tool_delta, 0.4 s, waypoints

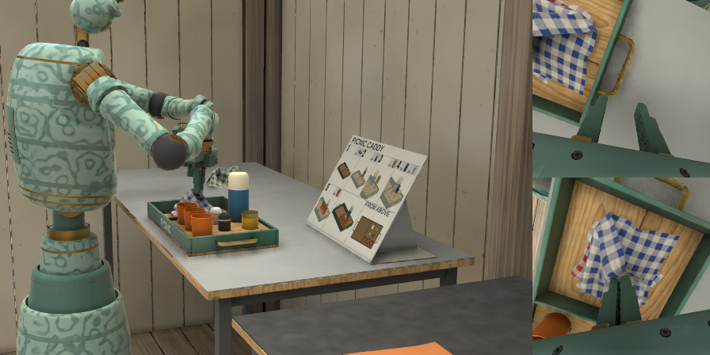R -201 452 2181, -9 99 6, 55 0 83, 2. L -231 437 2343, -10 99 -13, -52 5 85, 36. Base. Camera 556, 0 19 98, 100 0 0

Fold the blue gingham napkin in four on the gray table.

R496482498497501526499 L493469508499501512500 B500500500
